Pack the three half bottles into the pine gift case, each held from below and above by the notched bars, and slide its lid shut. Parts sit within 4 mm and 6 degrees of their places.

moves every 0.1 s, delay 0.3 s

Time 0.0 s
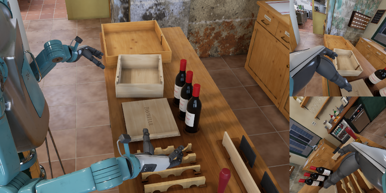C537 R514658407526512596589536471096t515488623i521606624m504606625e411669369 L455659524580559510519491402096t515512623i521394624m504394625e368675513

hold
B502503500
B506511500
B511522499
B517532499
B522541499
B525548498
B528553498
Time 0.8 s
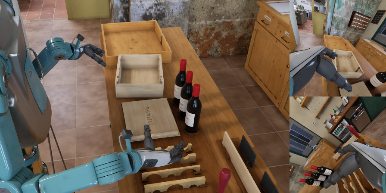C537 R515658413526512596589536471096t515488623i521606624m504606625e411669375 L456659530580559510519491402096t515512623i521394624m504394625e369675518

B529555498
B530556498
B529555498
B527551499
B524545499
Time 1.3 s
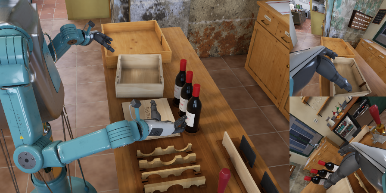C537 R521658444527512596588536471096t515488623i521606624m504606625e417669404 L463659562580559509518491402096t515512623i521394624m504394625e375675548

B520538499
B515529499
B510519499
B505508499
hold
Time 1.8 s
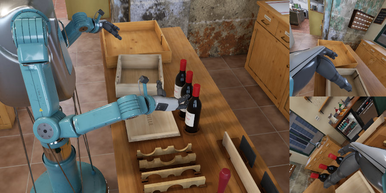C537 R526658472527513595588536470096t515488623i521606624m504606625e422669434 L469659590580559509518490402096t515512623i521394624m504394625e382675578

hold
hold
hold
hold
hold
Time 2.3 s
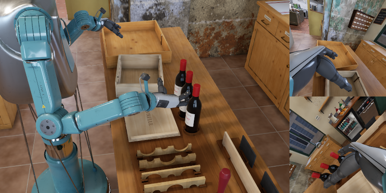C537 R527658474527512595588536470096t515488623i521606624m504606625e423669439 L470659592580559509517491402096t515512623i521394624m504394625e383675583

hold
hold
R500500498497496496500t500501501i500499501m500498500 L503502500502505504500t500499500i500501500m500502500
R499501496493491492500t500507501i500493501m500493500 L505503500505509508500t500493501i500507501m500507500
R499501494491489490500t500511501i500488501m500488500 L507503500506512510500t500489501i500512501m500512500
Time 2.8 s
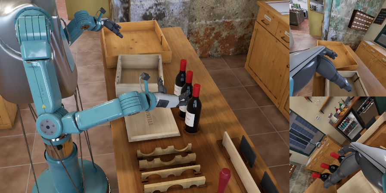C537 R527658475527512595588536470096t515488623i521606624m504606625e423669439 L470659593580559509517491402096t515512623i521394624m504394625e383675583

R500502494491488489500t500514501i500486501m500488500 L507504500506514511500t500492501i500507501m500512500
R500502495491487489500t500513500i500488500m500488500 L507504500506514511500t500494500i500505500m500505500
R499501495491487489500t500512500i500489500m500488500 L508505500507514511500t500499500i500501500m500499500
R499501494490488488500t500513500i500490500m500488500 L508504500507514511500t500489501i500507501m500502500e511497517
R499501494490488488500t500513500i500489500m500488500 L507504500507514512500t500497500i500501500e512496518
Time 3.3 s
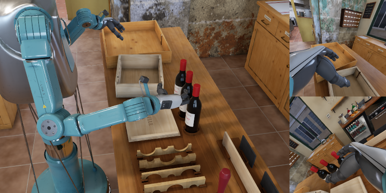C537 R526659472513522597597518483077t515501624i521591626m504594625e426666434 L472661592571570500499501400082t515502624i521405626m504406625e386675588

R498501495490487489500t500511500i500488500m500488500 L506504501507514512500t500492500i500504500m500503500e511496516
R499501495490487489500t500510500i500488500m500488500 L506505501506514511500t501483499i500511500m500506500e510496515
R499502495491488489500t500509500m500489500 L506505501506514511500t500501500i500499500m500501500
R499501495491488489500t500508500i500494500m500495500 L506504502507514511500t500507500m500499500
R498501496490487489500t500503500i500496500m500496500 L506504503507514511500i500494499
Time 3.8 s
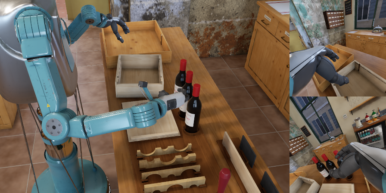C537 R525661469497539592600496505041t515519624i521574626m504575625e432662430 L475664592554584494472511405069t515494625i521410626m504408625e391673596

R498501496490487488500t500499500i500498500m500499500 L506504502507514511500i500498499
R498501495491488488500t500505498i500495498m500496499 L505504502506514511500
R498501495491488489500t500502500i500499500m500499500 L505504503506514511500
R498501496490487489500t500504499i500497499m500499499 L504504504506514511500
R498502496490487489500t501508498i500495499m500498499 L504504504506514510500
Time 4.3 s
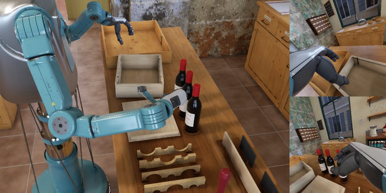C537 R523662467487556582593478530025t515526624i521566626m504566625e439658427 L478667593534594494446514417073t515497625i521409625m504409625e397670604

R498501496490488489500t500499500i500501500m500501500 L505503504506515510500
R498501495490488489500m500501501 L505503505506515511500
R497501496490488489500 L504503505506515511500
R497502496491487489500t500498501 L504503505506515510500e509489515
R497502496491487489500 L503503506505515510500
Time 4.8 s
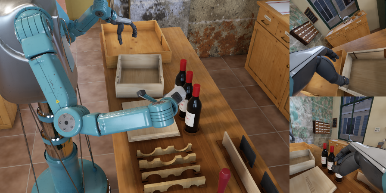C537 R522663464483573567578468554017t516532623i521562625m504565625e444654424 L479669595513599499423510437074t515497625i521409625m504408625e402667610

R497501496490488489500 L503503507505515510500
R497501496490488488500 L504503507505515510500
R497502496491487489500 L504502507505515510500
R497502496491487489500 L503501507504515510500
R497502496490488489500 L503501508504516510500
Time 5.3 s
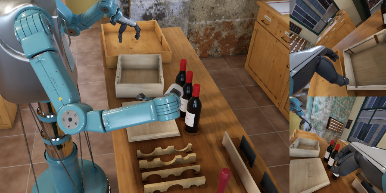C537 R521665461486587548556466576022t515528624i521565625m504566625e448649422 L481671599495599509408499461074t515497625i521409625m504408625e407661617

R497502496490488489500 L503501509503516510500
R496502496490487489500 L503500509503516509500
R496502496491487488500 L503499509503516509500
R496502496491488488500 L503499510502517509500
R496502496491488489500 L503499510501517509500
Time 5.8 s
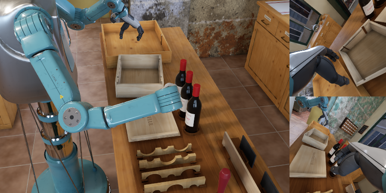C537 R520666458495595532532472590022t515528624i521565625m504566625e450646420 L482672603482596519402484486074t515497625i521409625m504408625e412656623

R496502496490488489500 L503498510501517508500
R496503496490487489500 L503498511501517508500
R497505496491487489500 L503497512500517507500
R500514496491489490500 L504496512499517507500
R502524497492490491500 L504495512499518506500
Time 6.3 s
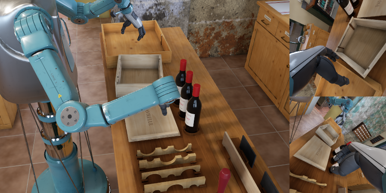C537 R518668455512598513502487599022t515528624i521565625m504566625e449644418 L483671609474591531407467518074t515497625i521409625m504408625e416650627

R505529499495494495500 L504494513498518505500
R507527500498498498500 L503493513497518505500
R504517500 L504492513496518504500
L504492513496518502500
L504491513495518501500
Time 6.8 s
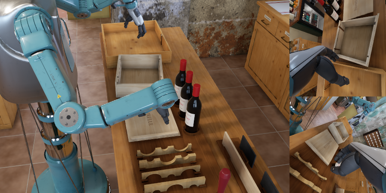C537 R519678453525597504484500599022t515528624i521565625m504566625e447645417 L485668616475589538423458547074t515497625i521409625m504408625e419643631

L504490514495518500500e502485510
L505489514494518499500e500482513
L504489514494518497500
L504487513493517496500
R500500500 L505486513493517494500
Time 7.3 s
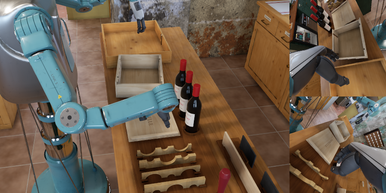C537 R520681453525597503484501599022t515528624i521565625m504566625e447646418 L488663623485592537445461574074t515497625i521409625m504408625e420637635

L505486513493516493500
L505486513493515492500
L505485512493514490500
L505484512494514489500
L504484512494513488500
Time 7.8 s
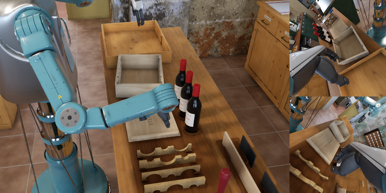C537 R520681453525597503484501599022t515528624i521565625m504566625e447646418 L491656630505596526468476592074t515497625i521409625m504408625e420631639

L504484512494512487500
L504484512494512486500
L504484511495511486500
L503487509496509488500
L502490507497507490500
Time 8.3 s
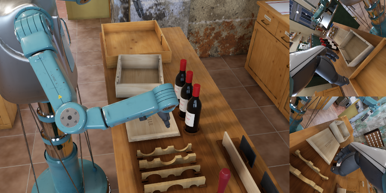C537 R520681453525597503484501599022t515528624i521565625m504566625e447646418 L495648635531595510489493599074t515497625i521409625m504408625e419628642

L501494504
L501498501499501498500
hold
hold
L500501500
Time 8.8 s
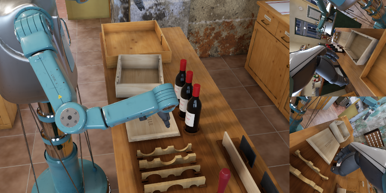C537 R520681453525597503484501599022t515528624i521565625m504566625e447646418 L497642639547588500501500600074t515497625i521409625m504408625e418627643

R500505500e500503499 L500505500e501505499
R500512500e500509497 L500513500e502514499
R500520500e500516496 L500521500e502522499
R501526500e500519497 L501526500500500501500e502526499
R501525500e500519497 L501525500e502525500
R500523500e500519497 L500522500e501525500
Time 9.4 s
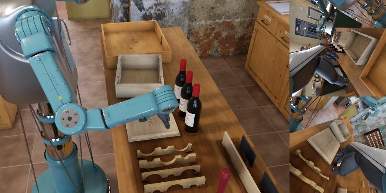C537 R520683453525597503484501599022t515528624i521565625m504566625e447648418 L497645639547588499501500600074t515497625i521409625m504408625e418629643

R500521500e500519497 L499521500e501524501
R500521500e500519497 L500520500e501524501
R500520500e500519497 L500520501e501523502
R500518500e500518497 L500519500e501523502
R500514500e501516495 L500514500e502521502
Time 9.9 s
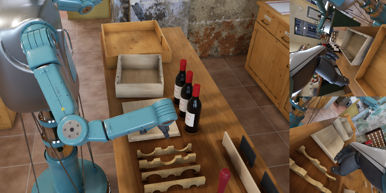C537 R520696453525597503484501599022t515528624i521565625m504566625e447658416 L497658639547588499501500600074t515497625i521409625m504408625e419643643

Re501509496 L499506500e502514502
hold
L500499500500500499500
hold
hold
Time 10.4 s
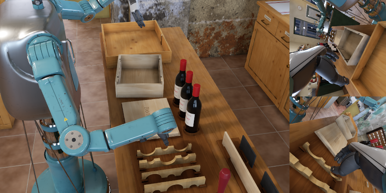C537 R520704453525597503484501599022t515528624i521565625m504566625e447667414 L497666639546589500501500600074t515497625i521409625m504408625e420654644

R504511500500499500500
R507521499
R507523499501499500500
R506520500
R505517501
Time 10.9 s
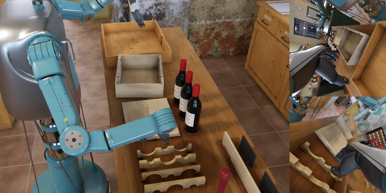C537 R521706453525597503484501599022t515528624i521565625m504566625e448667415 L497665639547588500501500600074t515497625i521409625m504408625e419654644

R504515501
R502509500
R501503500
hold
hold
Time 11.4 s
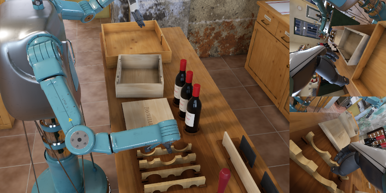C537 R524716453525597505483500599022t515528624i521565625m504566625e450670419 L497666639547588500501500600074t515497625i521409625m504408625e419654644

Rt500503500i500498500m500497500
Rt500505500i500496500m500495500
Rt500505500m500495500
Rt500505500i500496500m500495500
Rt500504500i500496500m500495500
Rt500504500i500496500m500495500
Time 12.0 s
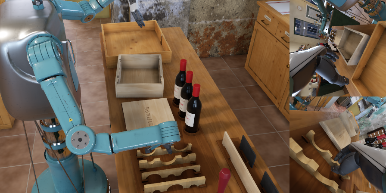C537 R524717453525597505483500599016t515532624i521562625m504562626e450670419 L497666639547588500501500600074t515497625i521409625m504408625e419654644

Rt500504500i500496500m500494500
Rt500501500i500495500m500499500
Ri500498500m500498499
Rt500507498i500497499m500497498
Rt501514495i499494497m500495497
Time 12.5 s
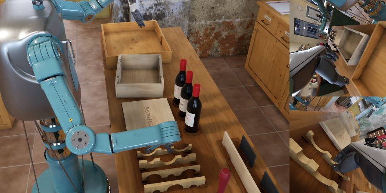C537 R524717453525597505483500599006t515536625i521557625m504556626e450670419 L497666639547588500501500600074t515497625i521409625m504408625e419654644

Rt501518493i499491496m500494497
Rt501516494
Rm501493497
hold
hold
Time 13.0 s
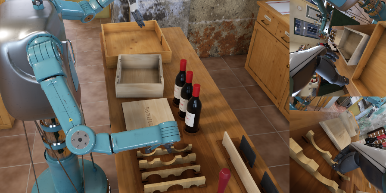C537 R524717453525597505483500599003t515538624i521556625m504556625e450670419 L497666639547588500501500600074t515497625i521409625m504408625e419654644

R500488500
R499475501
R496466508
R491463517
R486464528
R482467537500500500500
